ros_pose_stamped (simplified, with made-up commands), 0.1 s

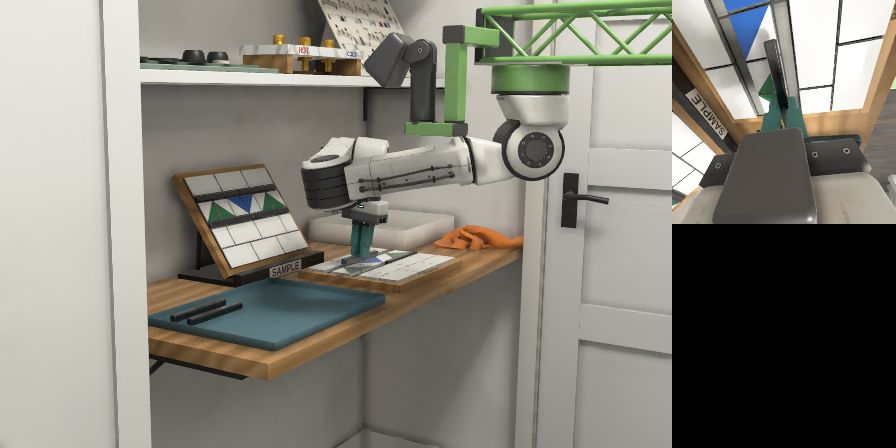R 772 -107 71, 10 4 -99, -99 -7 -11, 13. Base. Camera -282 1457 438, 58 -80 -16, -81 -58 1
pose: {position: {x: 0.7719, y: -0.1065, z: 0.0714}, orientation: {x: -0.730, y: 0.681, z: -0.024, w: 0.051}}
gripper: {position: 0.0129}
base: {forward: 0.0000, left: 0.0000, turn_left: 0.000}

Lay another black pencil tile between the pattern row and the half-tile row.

pose: {position: {x: 0.7630, y: -0.1300, z: 0.0680}, orientation: {x: -0.731, y: 0.680, z: -0.027, w: 0.053}}
gripper: {position: 0.0000}
base: {forward: 0.0000, left: -0.0001, turn_left: 0.000}
